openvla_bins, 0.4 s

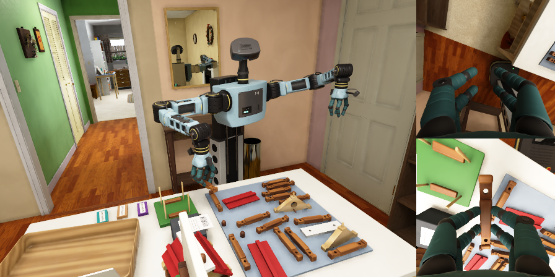R -17 180 1032, 6 93 35, 74 -28 61, 13, tips 19 -14 129, 19 15 131, -19 15 131, -19 -14 130. L 691 -136 1300, 5 93 35, -80 25 -54, 27, tips 19 22 131, 19 -22 131, -19 -22 131, -19 22 131. Base. Camera 674, -5 -93 -36

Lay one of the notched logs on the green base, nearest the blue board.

74 131 126 132 174 147 0 128 128 128 128 128 128 128 128 128 128 128 128 128 128 128 128 128 128 61 128 128 128 128 128 128 128 128 128 128 128 128 128 128 128
